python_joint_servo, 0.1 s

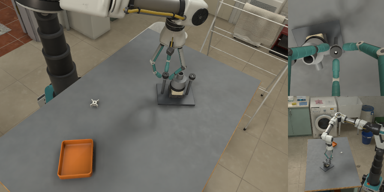R joints 11 99 -26 98 -84 73 65, 384 -533 121, 0 0 -100, -49 87 0, 31, tips 0 -22 199, 19 11 199, -19 11 199. Torso joints 427. Base. Camera 64 -1062 706, 27 59 -76, 94 -34 7
arm.servo_j([0.187, 1.724, -0.457, 1.709, -1.461, 1.273, 1.134])
arm.gripper.move(0.031)
arm.move_thumb(0.000, -0.022, 0.199)
arm.move_index(0.019, 0.011, 0.199)
arm.move_middle(-0.019, 0.011, 0.199)
torso.move(0.427)
base.move(0.000, 0.000, 0.000)

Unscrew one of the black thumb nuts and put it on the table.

arm.servo_j([0.165, 1.725, -0.439, 1.706, -1.460, 1.271, 1.779])
arm.move_index(0.018, 0.011, 0.200)
arm.move_middle(-0.019, 0.010, 0.200)
